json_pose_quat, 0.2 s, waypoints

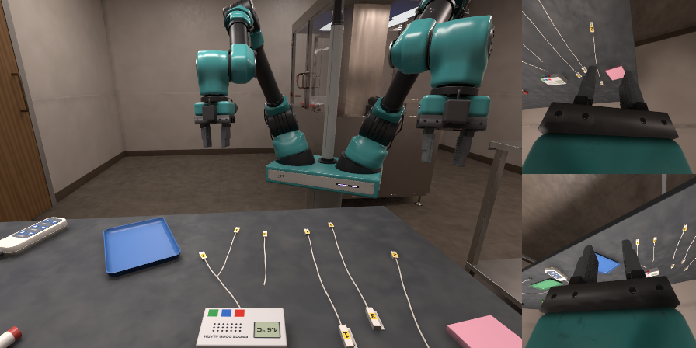R 636 -167 175, 12 8 -99, -23 97 5, 40. L 688 342 200, 21 0 -98, -3 100 -1, 38. Camera 1257 252 323, -86 -40 -31, -42 91 0
{"right": {"position": [0.636, -0.167, 0.175], "rotation": [0.062, -0.116, 0.991, 0.032], "gripper": 0.040}, "left": {"position": [0.688, 0.342, 0.200], "rotation": [0.104, -0.014, 0.995, -0.003], "gripper": 0.038}}

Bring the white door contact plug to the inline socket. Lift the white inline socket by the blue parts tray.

{"right": {"position": [0.723, -0.125, 0.143], "rotation": [0.127, -0.228, 0.964, 0.060], "gripper": 0.018}, "left": {"position": [0.698, 0.334, 0.177], "rotation": [0.209, -0.030, 0.977, -0.003], "gripper": 0.017}}
